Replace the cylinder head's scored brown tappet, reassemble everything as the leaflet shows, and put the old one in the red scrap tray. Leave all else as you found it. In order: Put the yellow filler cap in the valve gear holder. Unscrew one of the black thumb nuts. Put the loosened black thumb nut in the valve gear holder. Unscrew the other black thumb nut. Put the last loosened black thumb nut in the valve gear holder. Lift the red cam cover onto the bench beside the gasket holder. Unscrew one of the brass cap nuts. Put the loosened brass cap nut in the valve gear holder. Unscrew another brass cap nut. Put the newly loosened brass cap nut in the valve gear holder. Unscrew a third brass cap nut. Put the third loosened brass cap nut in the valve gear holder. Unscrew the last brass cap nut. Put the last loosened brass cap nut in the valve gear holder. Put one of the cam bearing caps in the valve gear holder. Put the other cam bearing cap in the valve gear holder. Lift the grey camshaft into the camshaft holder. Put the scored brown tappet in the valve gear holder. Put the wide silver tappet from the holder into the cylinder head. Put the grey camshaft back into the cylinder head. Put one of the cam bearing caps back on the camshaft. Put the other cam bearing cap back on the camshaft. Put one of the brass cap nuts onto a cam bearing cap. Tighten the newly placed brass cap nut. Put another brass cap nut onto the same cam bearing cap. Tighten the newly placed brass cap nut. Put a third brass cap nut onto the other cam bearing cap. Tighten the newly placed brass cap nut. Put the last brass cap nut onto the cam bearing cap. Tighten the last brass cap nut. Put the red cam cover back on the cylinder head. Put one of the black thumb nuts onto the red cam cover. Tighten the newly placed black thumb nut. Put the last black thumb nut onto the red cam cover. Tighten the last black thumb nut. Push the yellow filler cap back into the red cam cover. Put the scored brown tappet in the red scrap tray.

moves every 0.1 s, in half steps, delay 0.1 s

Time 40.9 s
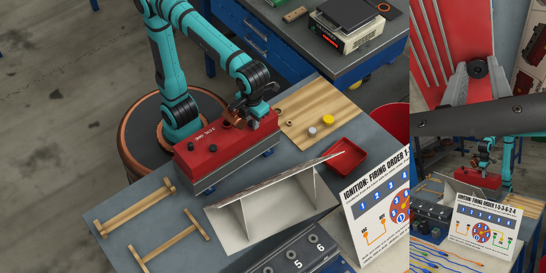C554 R511840501500600500579500439027

R499496503501370502500
R499496503501370502500
R498496502500372500500
R500496502500372500500
R499496502500370500500
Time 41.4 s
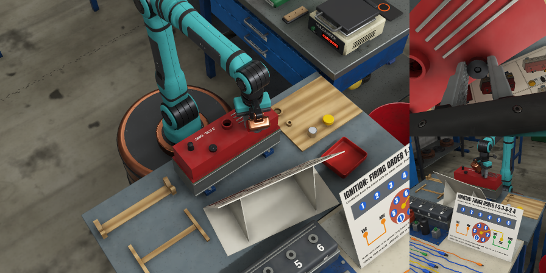C554 R511840501500600500593500536027

R499496502500370500500
R499496502500370500500
R500496503500370500500
R499496503500370500500
R499494502500370500500
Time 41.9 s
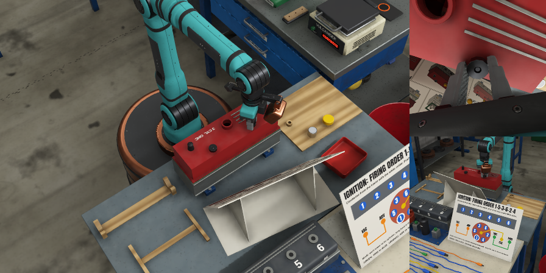C554 R511840501500600500527500596027

R500494502500370500500
R500494502500370500500
R499494502500370500500
R499494502500370500500
R499494501500372500500
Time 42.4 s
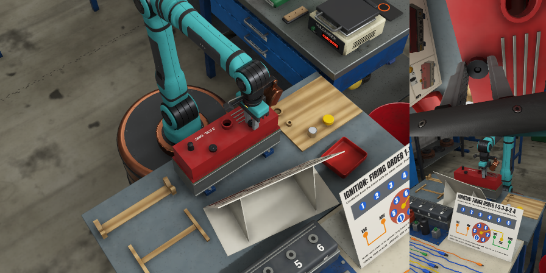C554 R511840501500600500431500573027

R500494503500372500500
R499494503500370500500
R498494502500378500500
R500494502500416500500
R500494502500460500500
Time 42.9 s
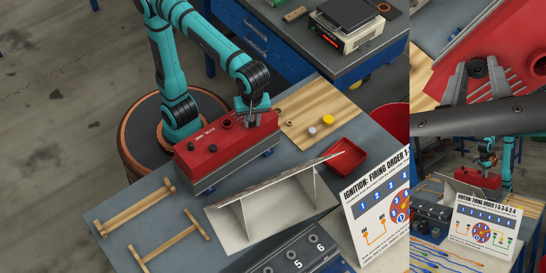C554 R511840501500600500402500480027

hold
hold
hold
R499496502500500500515
R499498502500506500510
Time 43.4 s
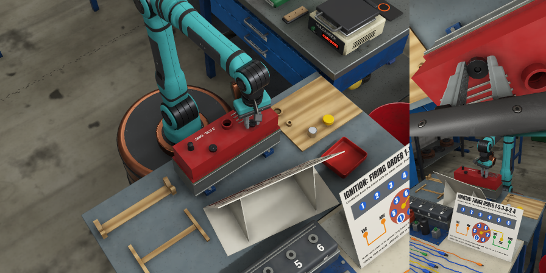C554 R511840501500600500407500463027

R499498502500544500500
R499500502500588500500
R499498502500620500500
R498498502500628500500
R498498502500630500500
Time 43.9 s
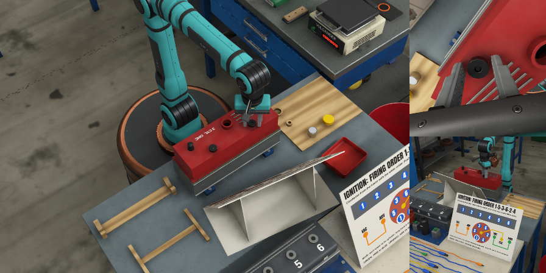C554 R511840502500600500404500527037

R499498502500630500500
R498498501499630498500
R498498501499630498500
R499498502498630499500
R499498502500630500500
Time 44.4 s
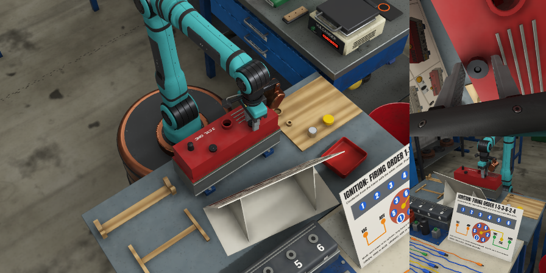C554 R511840502500600500464500593037

R499498502500630500500
R498498502500628500500
R498498502498628500500
R499498503498630501500
R499498503500630500500
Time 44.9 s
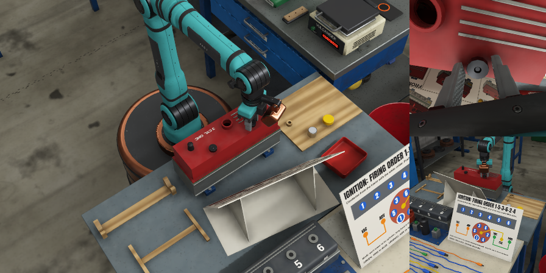C554 R511840502500600500561500579037

R499498501499630499500
R499498502498630499500
R499498502500630500500
R500498502500628500500
R500498500500628500500
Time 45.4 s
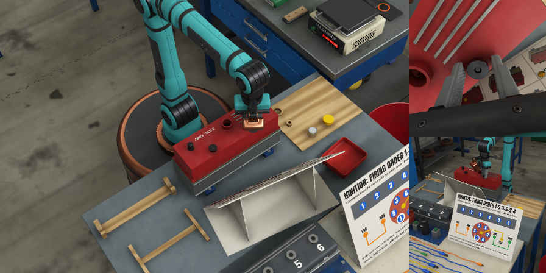C554 R511840502500600500598500478037

R498498502500630500500
R498498501500630500500
R498498501500630500500
R499498501500630500500
R499498502500630500500
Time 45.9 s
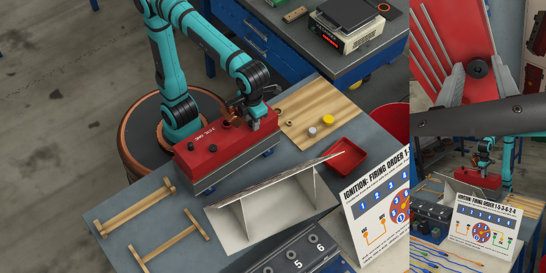C554 R511840501500600500541500409037

R499498502500628500500
R500498502500628500500
R498498502500622500500
R499498502500584500500
R498498501500540500500
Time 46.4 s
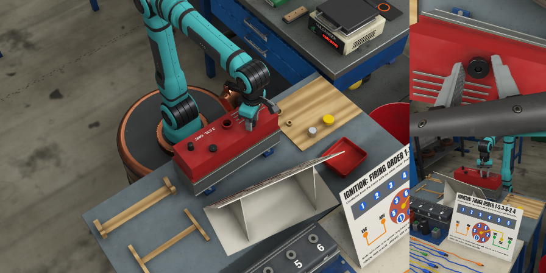C554 R511840502500600499446499416037

hold
R498498501500502500463
hold
hold
hold
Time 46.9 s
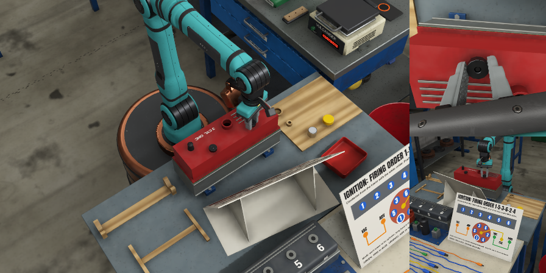C554 R511840501500600499438499422026

R500498503500492500500
R500498503500454500500
R500498503500412500500
R499496503500384500500
R499496503500376500500
R499496502500374500500
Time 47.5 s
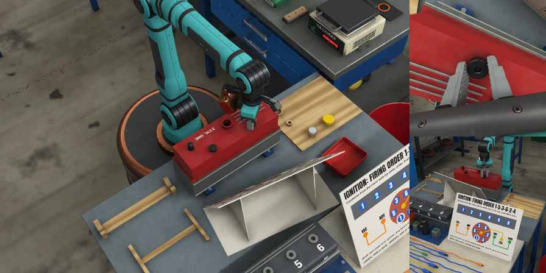C554 R511840501500600500477500403026

R500496502500372500500
R500496502500372502500
R499496502499374502500
R499496502500374500500
R500496503500374500500
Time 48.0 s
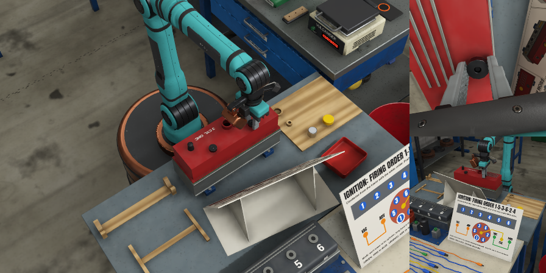C554 R511840501500600499576500435026

R499496503501374502500
R499496503501374502500
R498496502500374500500
R500496502500374500500
R500494502500374500500
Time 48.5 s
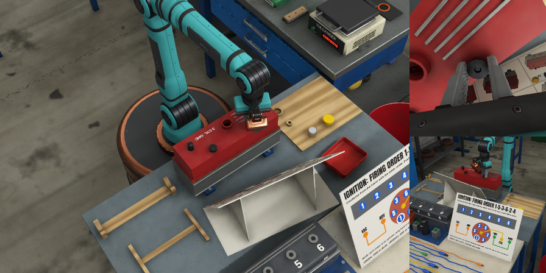C554 R511840501500600500598500520026

R499494502500372500500
R499494502500372500500
R500494503500374500500
R499494503500374500500
R499494503500382500500
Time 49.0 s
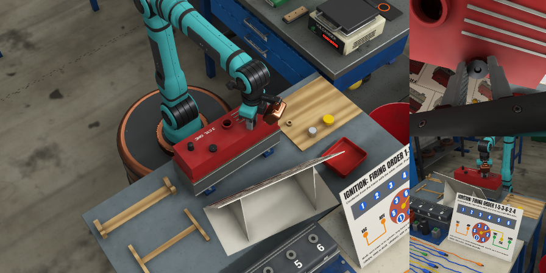C554 R511840501500600500536500593026

R498494502500418500500
hold
hold
R500498502500498500500
hold
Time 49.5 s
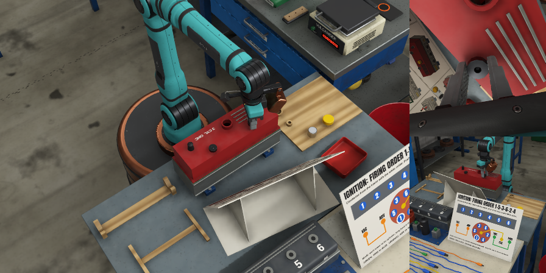C554 R511839502500600500481500598026

hold
R498482502
R500466502500502500500
R504454509500514500500
R515454519500526500500
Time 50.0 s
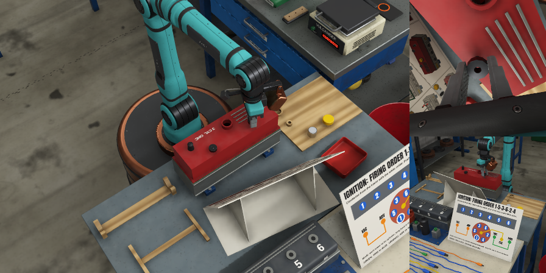C554 R511835502500600500481500598026

R530464538500536500500
R547476558500540500500
R563492578500540500500
R572506590500540500500
R576518595500538500500
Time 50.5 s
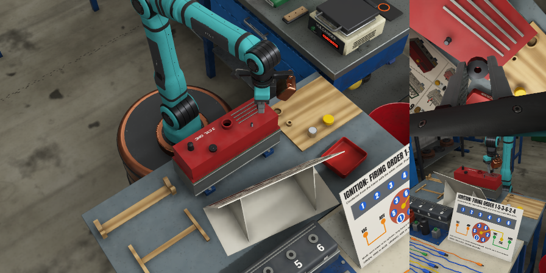C554 R520830513499600499510501600026

R577528595502534498500
R577534595502532498500
R577538594501530498500
R576544592501530498500
R574548590501530497500
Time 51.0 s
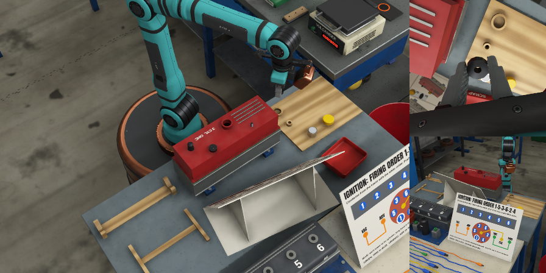C554 R538837534499600499536501593026

R571552590502530499500
R572556588500528500500
R571560587500530500500
R568566585501530497500
R564572580501532497500
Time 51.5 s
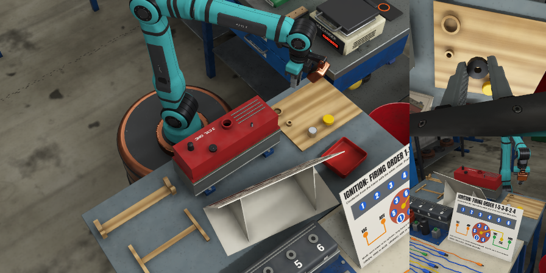C554 R555850554499600499557501582026

R561578574500534497500
R553586566502538499500
R542588553501538499500
R526576534501532499500
R512556516501524498500
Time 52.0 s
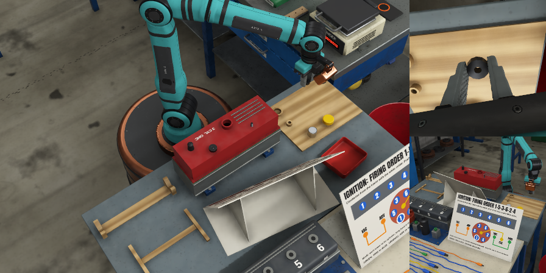C554 R568869569499600499577501564026

R501530506
hold
hold
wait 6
R498510499
R497524498
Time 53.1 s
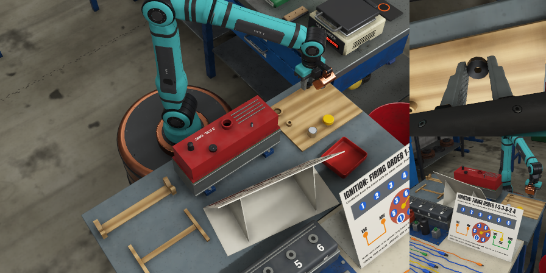C554 R569875570500600500582500557026

R496534499
R497532500
R497526500
R497518500
R497508500
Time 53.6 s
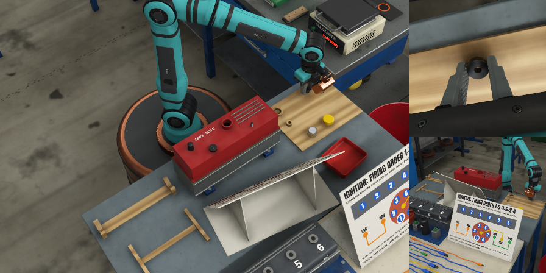C554 R569882570500600500582500557026

hold
hold
R497500500500502500515
R497500500500502500512
hold
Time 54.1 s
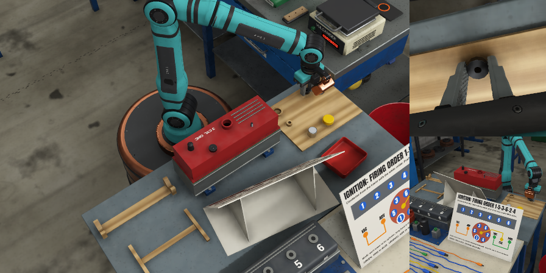C554 R569883570500600500582500557037

hold
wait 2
R499478502
R498456499500504500500
R492430494498516499500
R483414486500530500500
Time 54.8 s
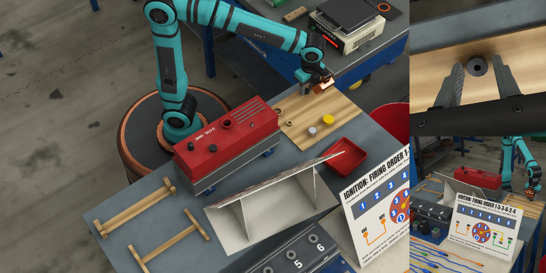C554 R569880570500600500583500556038

R471406474500540500500
R460404461500544500500
R445408449500544500500
R434412438500544500500
R426420429500542500500
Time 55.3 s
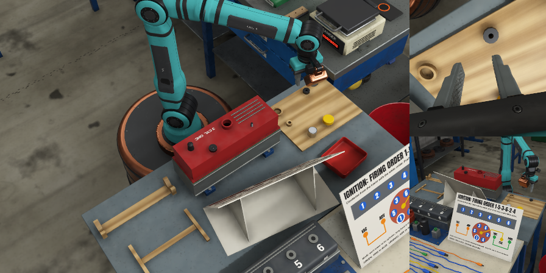C554 R562860563500600500595500530038

R422426424498540500503
R418432421498538502500
R414438419498538502500
R413446416500536502500
R412448416500536500500
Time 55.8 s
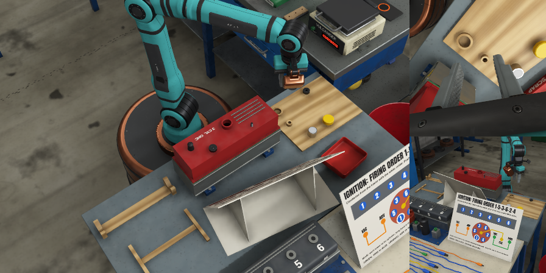C554 R545844546500600500600500498041

R411454413500534502500
R410456413498534502500
R408460412498534502500
R408462411498536500500
R407468409498536501500
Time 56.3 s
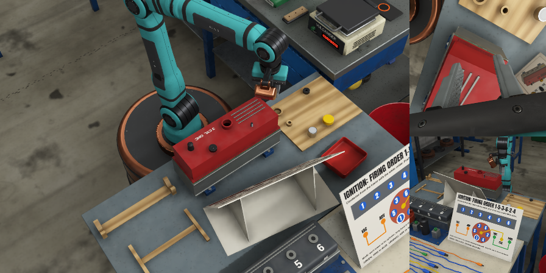C554 R523833525500600501595500468041

R406470409498536501500
R406476410499536503500
R406478409499538503500
R407482408498540504500
R407486408498542501500
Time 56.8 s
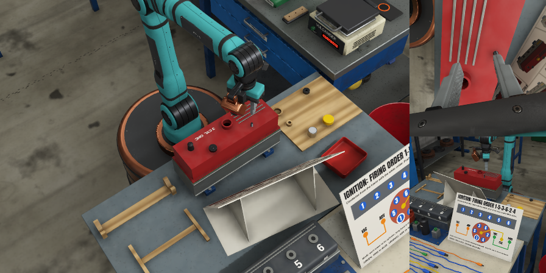C554 R504827506501600501583500444041

R410494413498542501500
R416500420499544501500
R426508430499544501500
R437512438499544502500
R451522452499544502500
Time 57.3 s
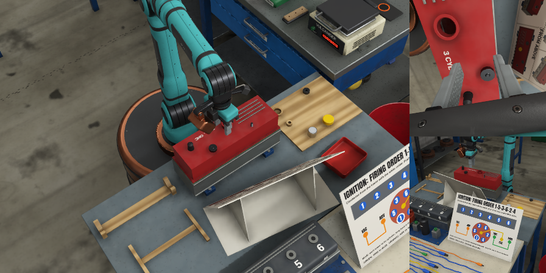C554 R485826487501600500559500420041

R463526465499542502500
R477528480499534502500
R489524491499524502500
R496516499499514502500
hold
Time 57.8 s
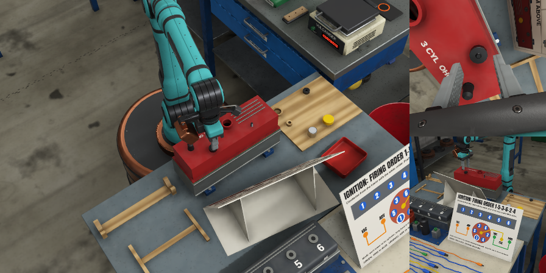C554 R477832479500600500532500405041

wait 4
R501498503
hold
hold
R501498504
hold
hold
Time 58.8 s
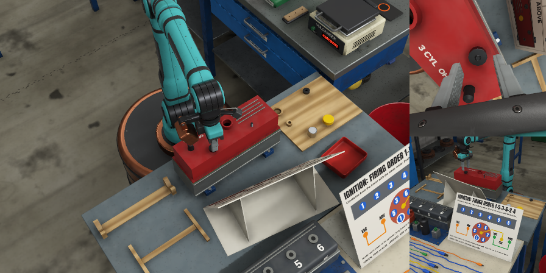C554 R477833479500600500531500405041

hold
R499510502
R501522503
R501534503
R501536503
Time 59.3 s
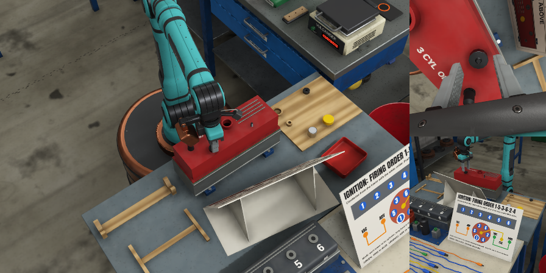C554 R477835479500600500531500405041

R499530502
R499516502
R499506502
hold
hold
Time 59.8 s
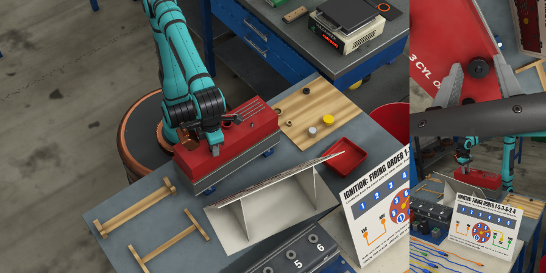C554 R478841479500600500531500405041

R499498502500500500460
hold
hold
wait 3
R499498504500454500500
R499498504500410500500
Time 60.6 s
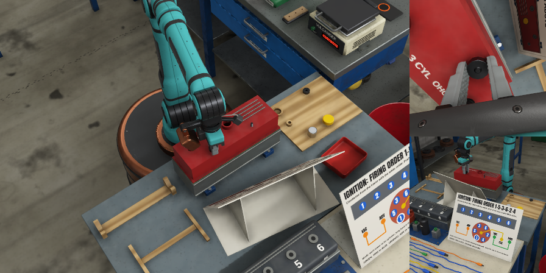C554 R478841479500600500531500405026

R499496504500378500500
R499496502500372500500
R499496501500370500500
R500496503500372500500
R499496503500372500500
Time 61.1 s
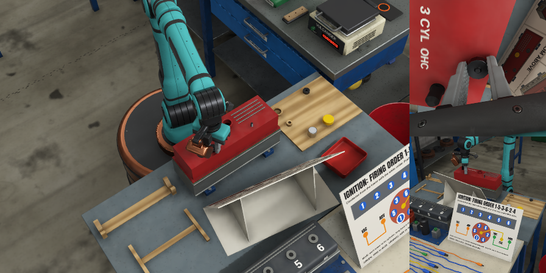C554 R477841479500600500592500461025

R500496502500372500500
R500496502500372500500
R500496502500372500500
R501496503500372500500
R500496503500372500500
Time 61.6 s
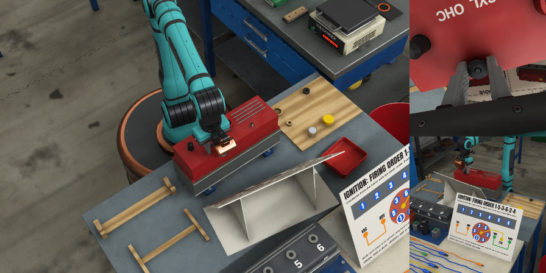C554 R477841479500600500582500557025

R500496503500372500500
R501496502500372500500
R501496504500374500500
R501496504500374500500
R502494504500372500500
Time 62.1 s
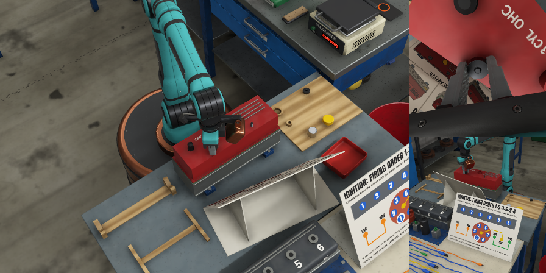C554 R477841479500600500495500600025

R501494504500372500500
R500494504500372500500
R502494504500372500500
R501494504500372500500
R500494504500380500500
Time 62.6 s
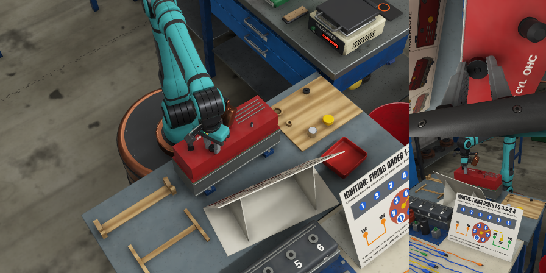C554 R477840479500600500408500539025

R499494504501418502500
R500494504500460502500
hold
hold
hold
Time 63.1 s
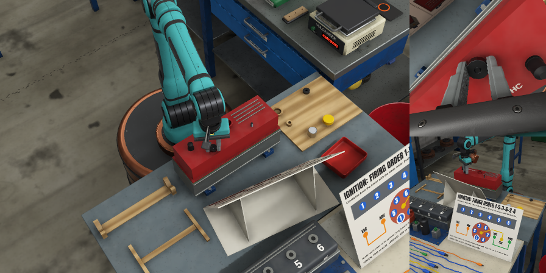C554 R477840479500600500400500493025

R500496504500500500514
R500498504500508500512
R500498504500546500500
R500500502500590500500
R500498502500620500500
